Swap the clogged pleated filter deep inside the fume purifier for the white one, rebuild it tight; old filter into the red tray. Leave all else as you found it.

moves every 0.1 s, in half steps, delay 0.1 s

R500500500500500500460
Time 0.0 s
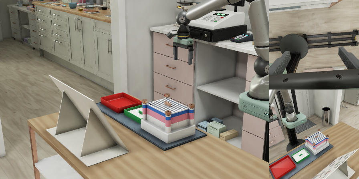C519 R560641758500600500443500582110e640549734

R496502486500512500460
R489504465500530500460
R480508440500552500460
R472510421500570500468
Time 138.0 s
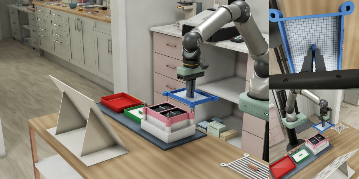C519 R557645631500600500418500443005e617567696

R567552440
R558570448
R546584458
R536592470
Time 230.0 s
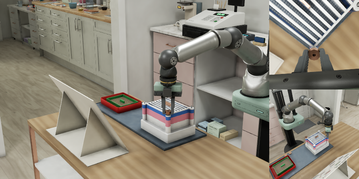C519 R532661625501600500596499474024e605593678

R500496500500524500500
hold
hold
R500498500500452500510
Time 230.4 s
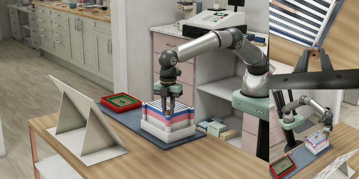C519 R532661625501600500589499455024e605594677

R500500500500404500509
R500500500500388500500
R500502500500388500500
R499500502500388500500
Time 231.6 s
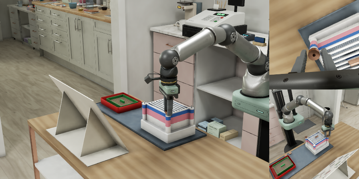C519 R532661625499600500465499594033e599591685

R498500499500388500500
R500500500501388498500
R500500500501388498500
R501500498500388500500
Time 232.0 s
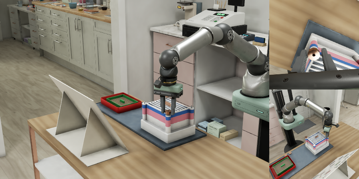C519 R532661625500600500406500535033e596591688

R500500500500388500500
R500500500500388500500
R500500500498388499500
R502500501498386499500
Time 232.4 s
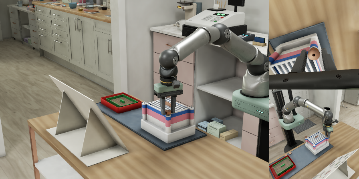C519 R532661625500600500412499453033e593591691

R500500500500386500500
R500500500500388500500
R501502498500388500500
R500500500500388500500
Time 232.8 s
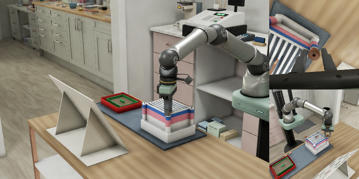C519 R532661625500600499478499402033e590592694

R500500500500396500500
R499500502500434500500
R500500500500484500467
R501500498500544500500
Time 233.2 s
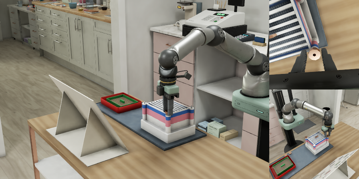C519 R532661625500600500538500407032e588594696

R500500500500592500500
R500500500500610500500
R500500500500612500500
R500500500500614500500
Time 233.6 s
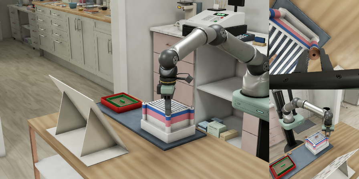C519 R532661625500600499473500404024e590593694

R500500500500614500500
R500500500500612500500
R500500500500612500500
R500500500502612501500
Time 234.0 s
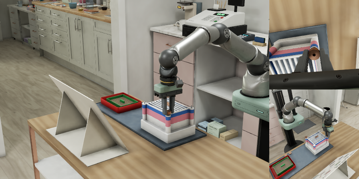C519 R532661625500600499409499458024e593591692

R500500500500612500500
R500500500500612500500
R500500500500612500500
R500500500500614500500
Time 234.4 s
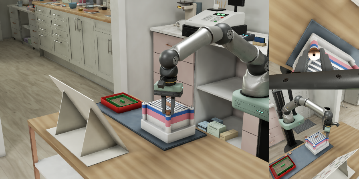C519 R532661625499600500409500541024e596590689

R500500500500614500500
R500500500500612500500
R500500500500612500500
R500500500500612500500
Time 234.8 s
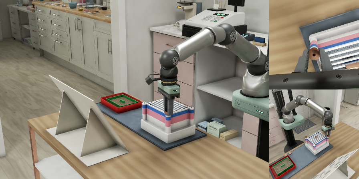C519 R532661625499600500471500596024e599590685

R500500500500612500500
R500500500500612500500
R500500500500612500500
R500500500500614500500
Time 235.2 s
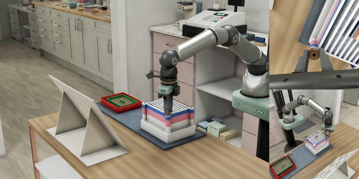C519 R532661625500600500553500585024e601591682

R500500500500612500500
R500500500500612500500
R500500500500612500500
R500500500500612500500
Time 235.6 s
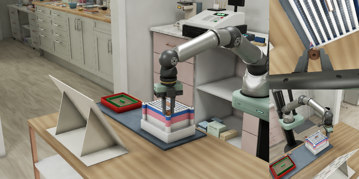C519 R532661625500600500599500515024e604593679

R500500500500604500500
R500500500500566500500
hold
hold
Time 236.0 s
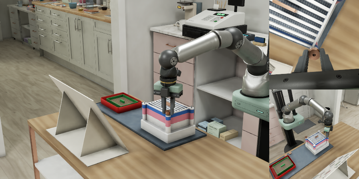C519 R532661625500600500590500456024e605594677

R500500500500500500500
R500500500500492500510
R500500500500452500509
R500500500500408500500
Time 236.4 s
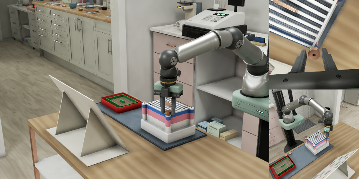C519 R532661625500600500593500462033e605594677

R499500502500388500500
R499500502501384498500
R500500500501384498500
R500500500500384500500
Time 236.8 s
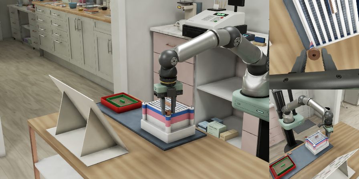C519 R532661625500600501590499544033e603593680

R500500500500382500500
R500500500500384500500
R500502500498384499500
R499500502500384500500
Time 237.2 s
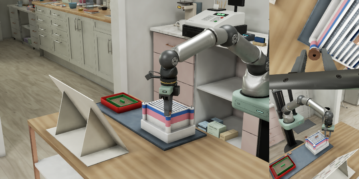C519 R532661625499600501523499597033e601592683

R500498500500384500500
R501498498500384500500
R500500500500384500500
R498502499500384500500
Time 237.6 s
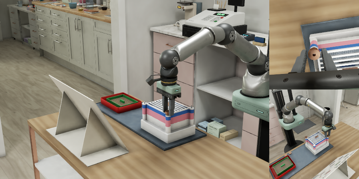C519 R532661625499600500439499579033e598590686

R500500500500384500500
R500500500500384500500
R500500500500384500500
R500500500500384500500
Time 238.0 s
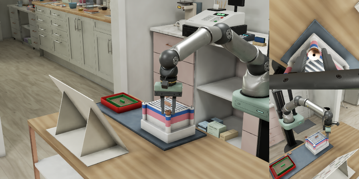C519 R532661625499600499400499503033e595591690

R500500500500384500500
R500500500500384500500
R500500500500384500500
R500500500500384500500
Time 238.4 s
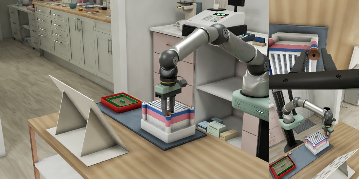C519 R532661625500600499435499424033e592592692

R500500500500386500500
R500500500500384500500
R500500500500384500500
R500502500500392500500
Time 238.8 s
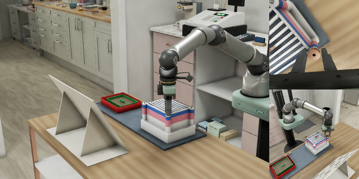C519 R532661625500600500517500401033e589593695

R502500501500432500500
R500500500500484500467
R500500500500546500500
R500502500500594500500
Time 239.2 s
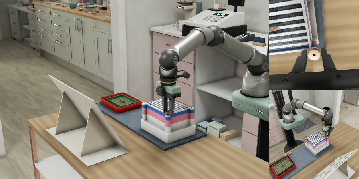C519 R532661625500600500549500413026e587594696

R500500500500614500500
R500500500500616500500
R500500500500616500500
R500500500500616500500
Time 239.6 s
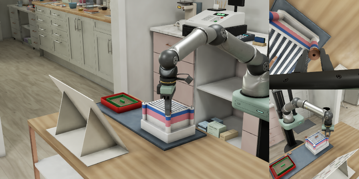C519 R532661625500600500467500406025e590593694

R500500500500616500500
R500500500500618500500
R500500500500616500500
R500500500502616501500
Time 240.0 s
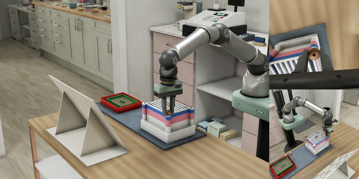C519 R532661625500600499406500466025e593591691

R500500500502616501500
R500500500500616500500
R500500500500616500500
R500500500500616500500
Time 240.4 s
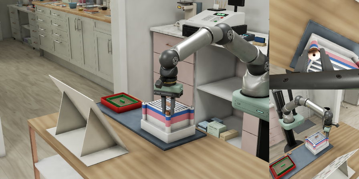C519 R532661625500600500414500551025e596591688

R500500500500616500500
R500500500500616500500
R500500500500618500500
R500500500502618501500
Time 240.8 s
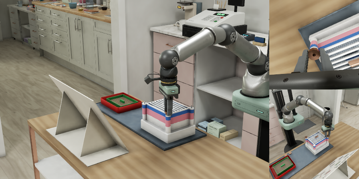C519 R532661625500600500485500599025e599591685

R500500500502616501500
R500500500500616500500
R500500500500616500500
R500500500500616500500
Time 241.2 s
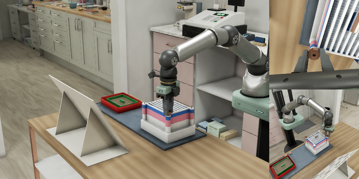C519 R532661625500600500567500574025e602592682

R500500500502616501500
R500500500502616501500
R500500500500616500500
R500500500500608500500
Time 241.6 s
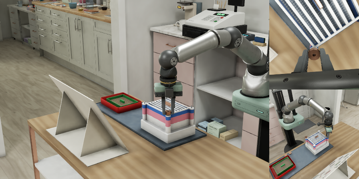C519 R532661625500600500600500495025e604593679

R500500500500568500500
hold
hold
R500500500500500500500
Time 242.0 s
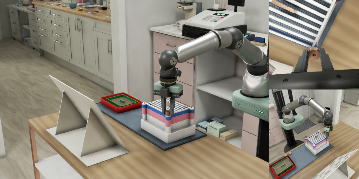C519 R532661625501600500590499455025e605594677

R500500500500492500510
R500500500500452500508
R500500500500408500500
R499500502500388500500
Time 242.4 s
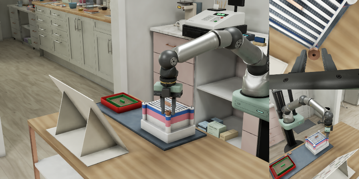C519 R532661625500600500598500479033e605594678

R499500502500384500500
R500500500500384500500
R500500500500384500500
R500500500500384500500
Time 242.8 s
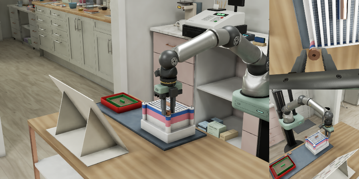C519 R532661625500600501578500562033e602592681

R500500500500384500500
R500500500501386498500
R500500500501386498500
R500500500500384500500
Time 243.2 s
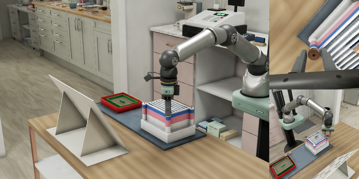C519 R532661625500600501502499600033e600591684

R500500500500384500500
R500500500500384500500
R498500499500386500500
R500498500500386500500
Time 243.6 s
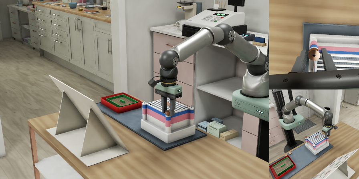C519 R532661625499600500424499565033e597591687

R500500500500384500500
R500500500500384500500
R500500500500384500500
R500500500500386500500
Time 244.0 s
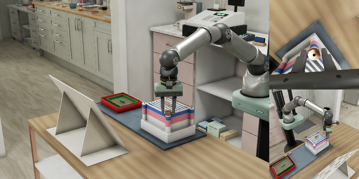C519 R532661625499600500401499483033e594591690

R500500500500386500500
R500500500501384498500
R500502500501384498500
R500502500498386499500
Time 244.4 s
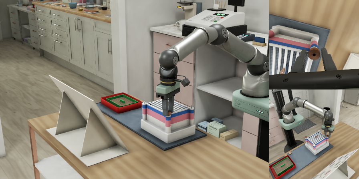C519 R532661625500600500450500413033e591592693

R500500500498384499500
R500500500500384500500
R500500500500394500500
R502500501500434500500
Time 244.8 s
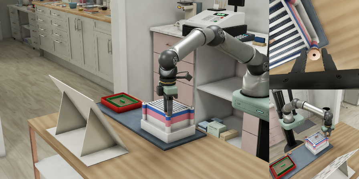C519 R532661625501600500534500406033e588594695

R500500500500484500467
R500500500500546500500
R500500500500594500500
R500500500500612500500
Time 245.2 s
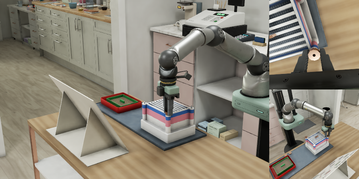C519 R532661625501600500529500404026e588594696

R500500500500616500500
R500500500500616500500
R500500500500616500500
R500500500502616501500
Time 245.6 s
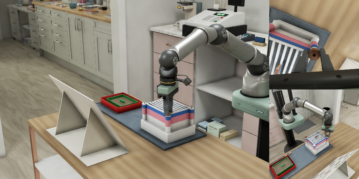C519 R532661625500600499445499416026e591592694

R500500500502616501500
R500500500502616501500
R499500502500616500500
R499500502500614500500
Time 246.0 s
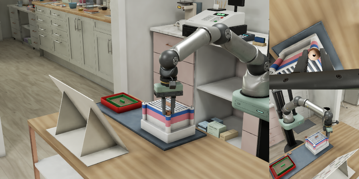C519 R532661625500600499401499490026e594591691

R499500502502614501500
R500500500502616501500
R500500500500616500500
R500500500500616500500
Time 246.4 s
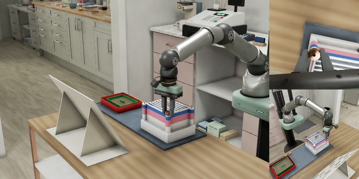C519 R532661625499600500429500570026e597591687

R500500500500616500500
R500500500500614500500
R500500500500616500500
R500500500500616500500
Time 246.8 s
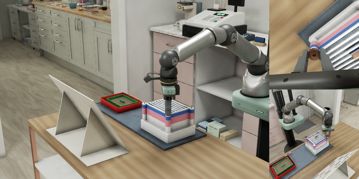C519 R532661625500600500508500600026e600591684

R500500500500616500500
R500500500500616500500
R500500500500616500500
R500500500500616500500
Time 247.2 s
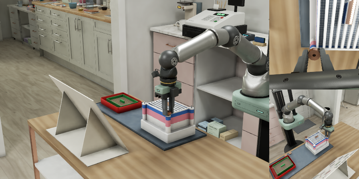C519 R532661625500600500582500557026e602592681

R500500500500616500500
R500500500500614500500
R500500500500606500500
R500500500501568498500
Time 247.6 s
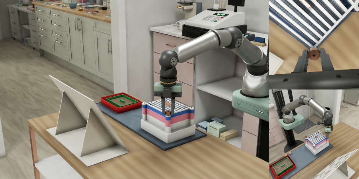C519 R532661625500600500597500474026e605593678

hold
hold
R500500500500500500500
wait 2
R500500500500452500510
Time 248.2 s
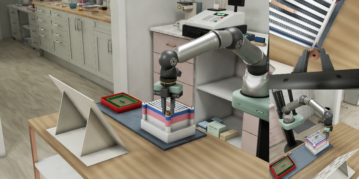C519 R532661625500600500589500455026e605594677

R500500500500406500507
R500500500500390500500
R500500500500390500500
R500500500500390500500
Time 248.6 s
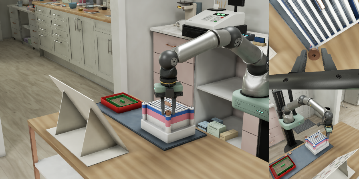C519 R532661625500600500598500520033e604593679

R500500500500388500500
R500500500500388500500
R500500500500390500500
R500500500501390498500
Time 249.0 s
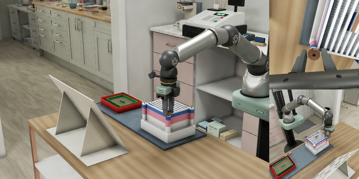C519 R532661625500600500550500587033e602592682

R500500500500390500500
R500500500500388500500
R500498500500388500500
R498500499500390500500
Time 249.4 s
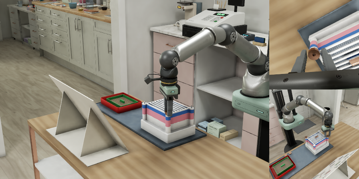C519 R532661625499600500468499595033e599591685

R500500500500390500500
R500500500500390500500
R500500500500390500500
R500500500500388500500
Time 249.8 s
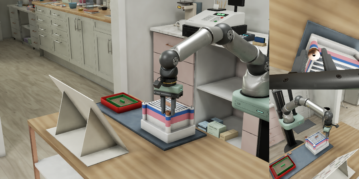C519 R532661625499600500408499540033e596591688

R500500500500396500500
R500502500500436500500
R500500500500478500467
R500500500
